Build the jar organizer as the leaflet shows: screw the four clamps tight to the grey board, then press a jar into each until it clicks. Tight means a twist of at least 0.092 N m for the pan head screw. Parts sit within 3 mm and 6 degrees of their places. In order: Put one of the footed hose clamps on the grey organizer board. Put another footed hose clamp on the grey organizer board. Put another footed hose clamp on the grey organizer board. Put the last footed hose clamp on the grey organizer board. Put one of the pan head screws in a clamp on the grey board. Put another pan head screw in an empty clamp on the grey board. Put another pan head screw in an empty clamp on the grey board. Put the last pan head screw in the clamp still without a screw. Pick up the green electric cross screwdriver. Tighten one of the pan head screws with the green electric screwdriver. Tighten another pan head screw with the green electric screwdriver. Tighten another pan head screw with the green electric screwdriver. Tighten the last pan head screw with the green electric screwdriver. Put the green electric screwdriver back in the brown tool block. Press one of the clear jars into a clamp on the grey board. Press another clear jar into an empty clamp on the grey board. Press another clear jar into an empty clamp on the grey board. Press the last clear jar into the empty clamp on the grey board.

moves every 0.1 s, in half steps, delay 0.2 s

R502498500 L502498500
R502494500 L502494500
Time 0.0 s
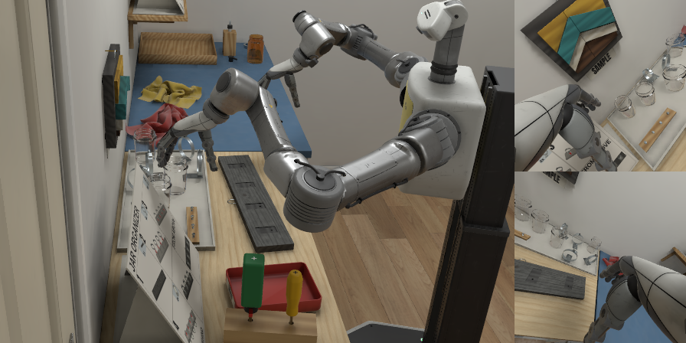C527 R527683733500600500401500517104t509490633i525612635m507613635r489613631e598651801 L470676607500600500598500483103t509510633i525388635m506387635r489387631e537652527

R502484500e498488498 L502484500e497486503
R502470500e498474498 L502470500e498474502
R504458499e498462498 L504456499e499462504
R504448499e496456499 L504448499e498456502
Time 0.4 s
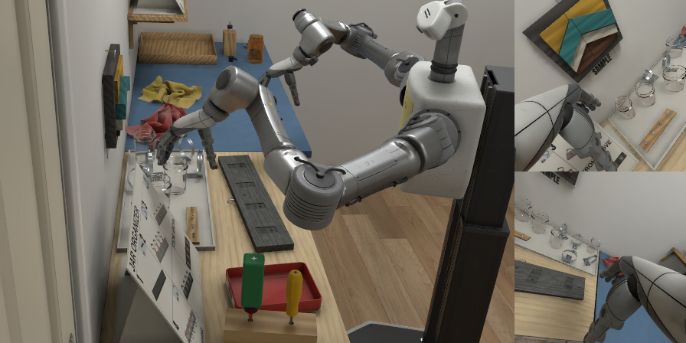C527 R527679733500600500401500517104t509490633i525612635m507613635r489613631e597648801 L469672607500600500598500483103t509510633i525388635m506387635r489387631e537649527

R502442500e496452499 L502442500e497452505
R502446500e496454499 L502446500e497452505
R502454500e496456499 L502454500e499456504
R502454500e496456499 L502454500e498458502
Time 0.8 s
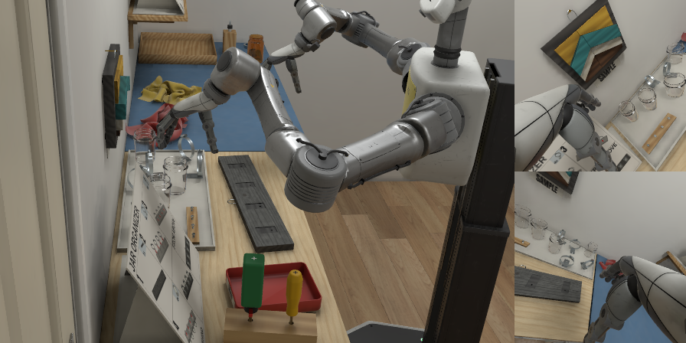C527 R527667733500600500401500517104t509490633i525612635m507613635r489613631e597637801 L470660607500600500598500483103t509510633i525388635m506387635r489387631e536639528

R502458498e496460499 L502458500e498462502
R502456500e496460499 L504454499e498460502
R502456500e498462498 L504456499e498460502
R504456499e498460498 L502456500e498460502
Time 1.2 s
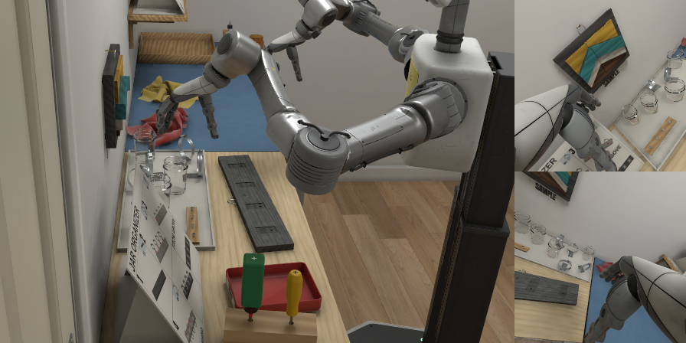C527 R527660733500600500401500517104t509490633i525612635m507613635r489613631e597628801 L470652607500600500598500483103t509510633i525388635m506387635r489387631e536629528

R504456499e498460498 L502456500e499458504
R502460500e498460500 L502460500e498460502
R502472500e498470500 L504472499e498468502
R502486500e498486498 L502486500
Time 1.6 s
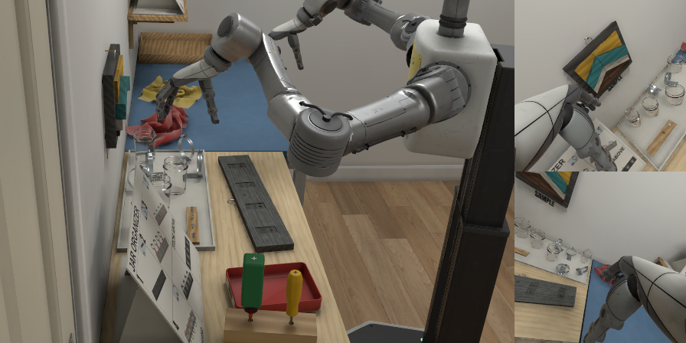C527 R527651733500600500401500517104t509490633i525612635m507613635r489613631e597619801 L470643607500600500598500483103t509510633i525388635m506387635r489387631e537620528

hold
hold
hold
L504496499
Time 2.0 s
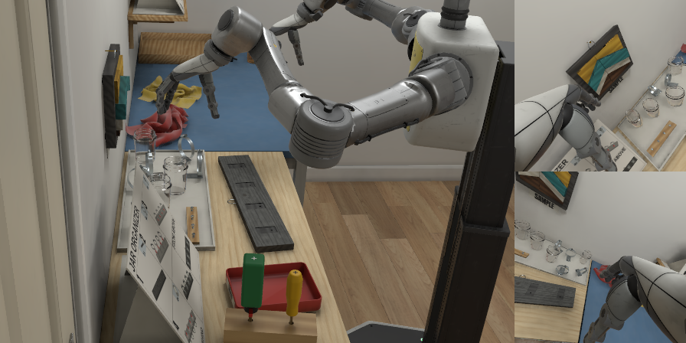C527 R527649733500600500401500517104t509490633i525612635m507613635r489613631e598617801 L469642607500600500598500483103t509510633i525388635m506387635r489387631e537618527

hold
B500500505
B499500516
B497501530
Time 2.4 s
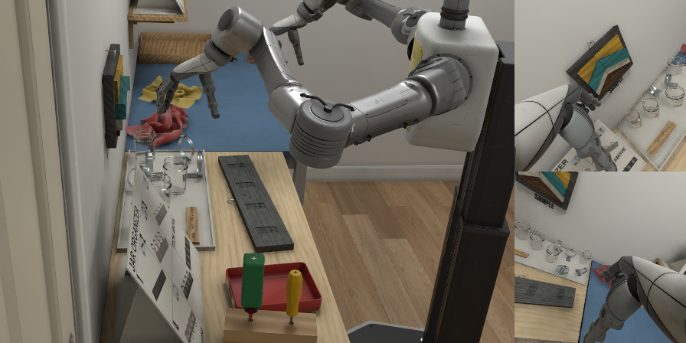C527 R526649732500600500401500516104t509490633i525612635m507613635r489613631e597617801 L470642605500600500599500484103t509510633i525388635m506387635r489387631e537618527

B496501542
B496501553
B495501563
B494501570
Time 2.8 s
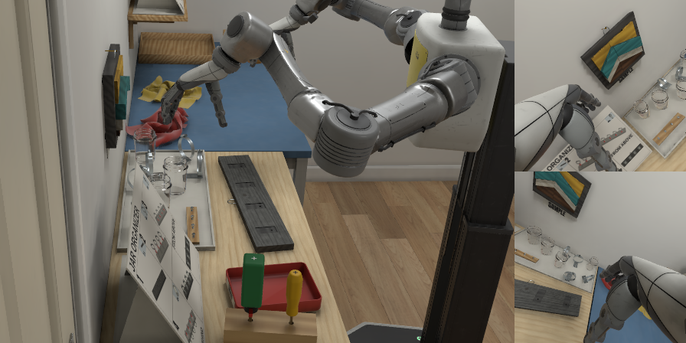C527 R518649715500600500400500503104t509490633i525612635m507613635r489613631e581617794 L479642582500600500600500497103t509510633i525388635m506387635r489387631e554618515

B494501574
B494501577
B494501576
B494501573
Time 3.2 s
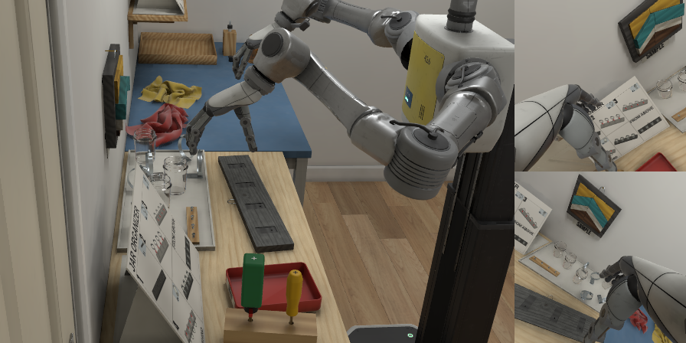C527 R508649686500600500402500481104t509490633i525612635m507613635r489613631e553617777 L500642548500600500598500519103t509510633i525388635m506387635r489387631e586618499

B494501567
B495501559
B496501548
B497501537
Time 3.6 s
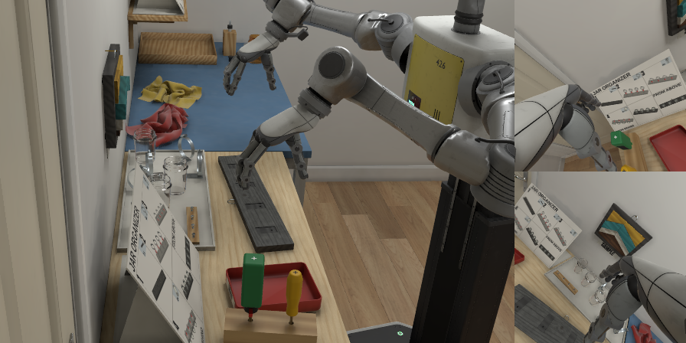C527 R506649662500600500407500464104t509490633i525612635m507613635r489613631e531617757 L521642524500600500593500536103t509510633i525388635m506387635r489387631e619618491

B498501523
B499500510
hold
hold
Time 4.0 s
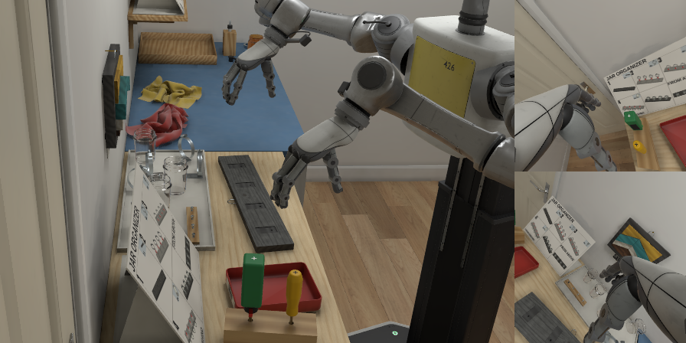C527 R506649651500600501410500457104t509490633i525612635m507613635r489613631e524617748 L532642515500600500590500543103t509510633i525388635m506387635r489387631e632618490

hold
hold
hold
hold
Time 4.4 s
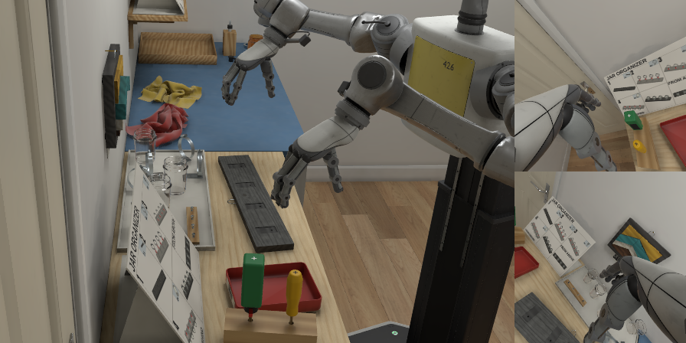C527 R506649652500600500410500457104t509490633i525612635m507613635r489613631e524617748 L531642516500600500590500543103t509510633i525388635m506387635r489387631e632618490

Ri499500500m500493500r500499500
Ri496500500m499472494r499479500
Ri493500500m499446474r499445485
Ri493500499m500445451r500437458
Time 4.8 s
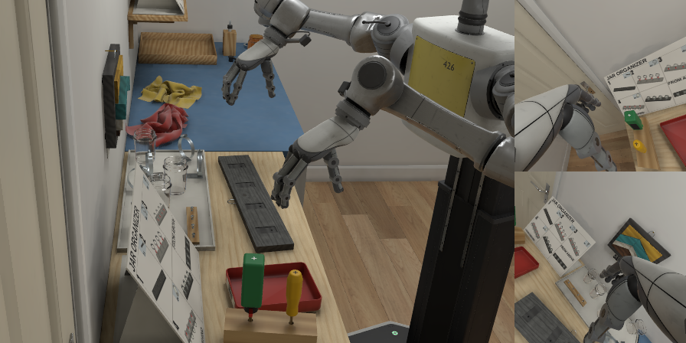C527 R506649652500600500410500457101t509490633i523612635m506602634r488607632e524617748 L531642516500600500590500543103t509510633i525388635m506387635r489387631e632618490

Rm501467458r501456444
Ri498502499r502485458
Rm501498492r501498481
Rm500499494r501500494
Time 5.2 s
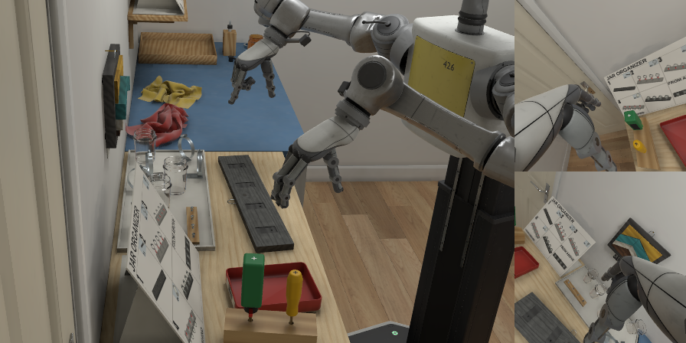C527 R506649652500600500410500457072t509490633i517609635m507548586r489543575e524617748 L531642516500600500590500543103t509510633i525388635m506387635r489387631e632618490

R501498504t501504501i499500500 Lt500498501i500502501m500502500r500502500
R492498518500502500500t501507501i500496500r500500499 L509496502498506502500t501495501i500505501m500505500r500505500
R481500535500506500500t502509500i500493500 L517494502499514504500t501494500i500504500m500505500r500505500
R471516553500510500500t502510500i500491500 L527496502497522507500t501495500i500501499m500505500r500505500
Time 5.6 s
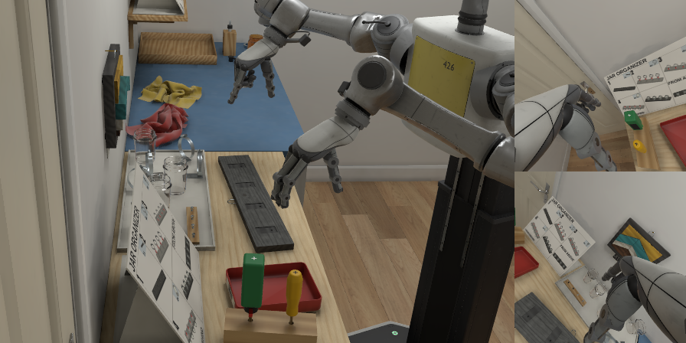C527 R505649653500600500409500458067t509494634i516608636m507547581r490543572e525616750 L532642516500600500591500541101t509507634i525391636m506390635r489389631e633618490

R463534567500512500500t502510500i500491500 L535502503498528509500t501496500m500505500r500505500
R459548574500512500500t502510500i500490500 L541514501498532509500t501495500m500505500r500505500
R455558577500510502500t502511500i500489500 L545520501498534511500t501495500i500491498m500505500r500505500
R455564577500510502500t502511500i500489500 L547528500500534510500t501495500m500505500r500505500
